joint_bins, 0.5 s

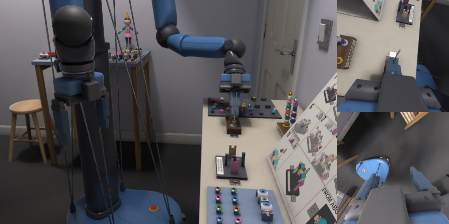R joints 34 1 113 0 -114 -34, 372 -410 132, 0 0 -100, 0 -100 0, 94. L joints -8 3 91 29 -71 -55, 517 48 64, 31 -51 -80, -86 -51 -1, 1. Torso joints 806. Base. Camera 887 -777 403, -57 74 -36, 80 61 -1

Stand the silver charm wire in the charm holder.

128 128 128 128 128 128 255 140 120 121 158 146 100 0 128 128 128 128
